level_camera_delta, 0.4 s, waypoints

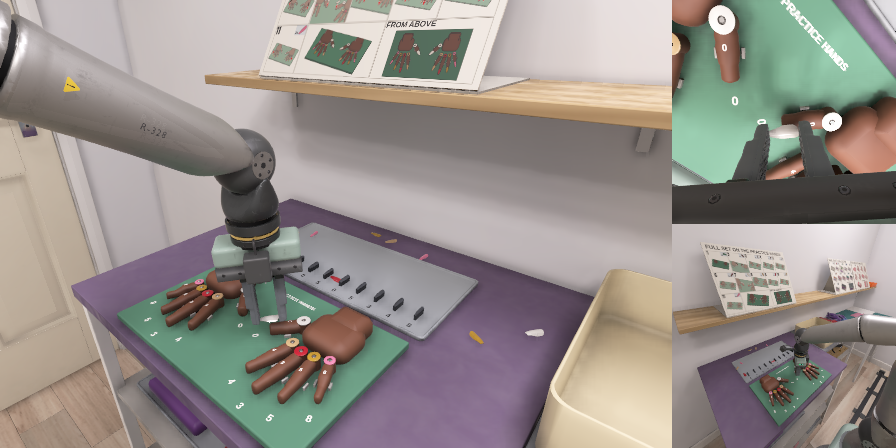R -104 361 483, 5 100 0, 99 -5 13, 27. Base. Camera 414, -1 42 91, 100 2 0

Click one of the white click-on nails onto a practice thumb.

R501510501498502500498
